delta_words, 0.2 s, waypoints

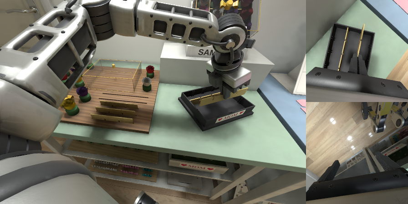R 401 253 -122, 0 100 0, -85 0 53, 110. L 242 261 324, 40 91 14, 33 0 -94, 2. Base. Head 32 42. Camera 346, 0 68 74, 100 0 0

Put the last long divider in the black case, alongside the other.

L down 5 tipaway 0 close 2
